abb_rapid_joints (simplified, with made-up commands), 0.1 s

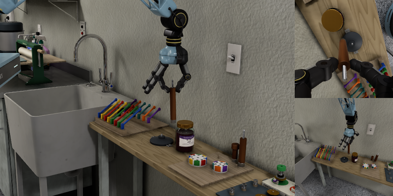R joints 10 48 29 89 -24 48 -157, 798 134 247, 1 6 -100, -100 -6 -2, 18, tips 0 -22 175, 30 108 170, 0 19 177, -30 108 170. Torso joints 602. Camera 579 -1423 612, 7 96 -25, 100 -7 1
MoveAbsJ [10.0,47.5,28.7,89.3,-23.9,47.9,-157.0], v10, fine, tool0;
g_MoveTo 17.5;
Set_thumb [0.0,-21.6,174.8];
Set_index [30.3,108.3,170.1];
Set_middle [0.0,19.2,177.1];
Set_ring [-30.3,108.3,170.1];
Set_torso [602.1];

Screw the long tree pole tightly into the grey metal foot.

MoveAbsJ [8.7,49.1,27.7,91.3,-24.9,44.5,-154.9], v300, fine, tool0;
g_MoveTo 3.0;
Set_thumb [0.0,-5.0,167.8];
Set_index [30.3,108.5,170.2];
Set_middle [0.0,-7.1,165.9];
Set_ring [-30.3,108.5,170.2];
